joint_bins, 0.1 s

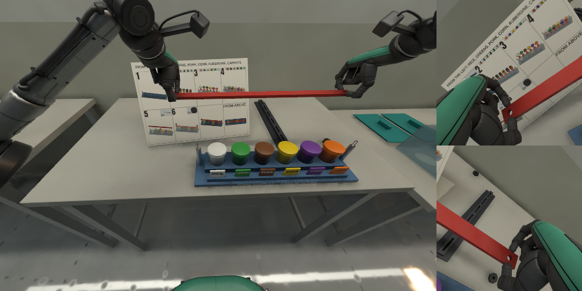R joints 138 74 -113 95 89 -69 21, 563 -393 220, 0 0 -100, 100 1 0, 10, tips 17 29 107, 18 63 108, 6 45 63, -10 43 56, -22 42 51. L joints 89 33 -53 103 52 -103 53, 559 102 219, 1 1 -100, -100 -1 -1, 10, tips 18 -28 107, 19 -63 109, 6 -45 63, -10 -43 56, -22 -41 50. Torso joints 209. Base. Head -2 34. Camera 161 -4 411, 72 -3 -70, -4 -100 1

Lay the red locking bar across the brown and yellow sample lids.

128 143 128 138 124 128 125 0 128 128 128 128 128 128 128 128 128 128 128 128 128 128 128 124 128 124 140 126 126 139 0 128 128 128 128 128 128 128 128 128 128 128 128 128 128 128 128 128 128 128 128 128
